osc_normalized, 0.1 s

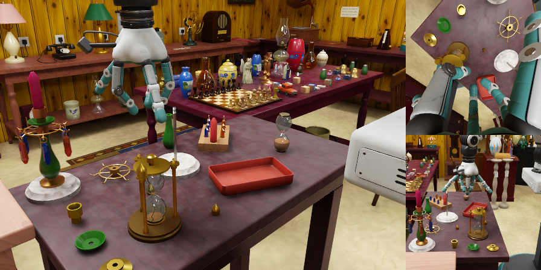R 543 301 241, 2 -3 -100, 3 -100 3, 30, tips 0 -23 147, 113 -37 129, 14 19 147, -13 19 147, -113 -37 129. Camera -24 628 433, 71 -60 -37, -65 -76 0

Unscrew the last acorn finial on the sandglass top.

[-0.094, 0.067, -0.022, -0.003, -0.011, -0.135, 0.62, 0.000, 0.000, 0.000, 0.000, 0.000, 0.000, 0.000, 0.000, 0.000, 0.000, 0.000, 0.000, 0.000, 0.000, 0.000]
